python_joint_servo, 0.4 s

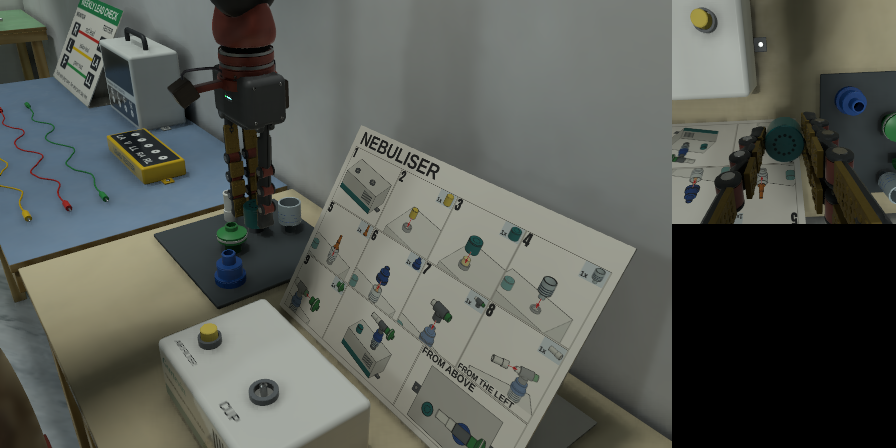R joints -9 3 32 103 1 41 8, 512 76 199, 1 1 -100, 0 100 1, 34. Torso joints 249. Camera 198 -529 550, 52 70 -49, 81 -59 1
arm.servo_j([-0.149, 0.061, 0.554, 1.806, 0.015, 0.709, 0.135])
arm.gripper.move(0.034)
torso.move(0.249)

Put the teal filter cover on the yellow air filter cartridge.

arm.servo_j([-0.008, -0.120, 0.618, 2.038, 0.005, 0.606, 0.000])
arm.gripper.move(0.000)
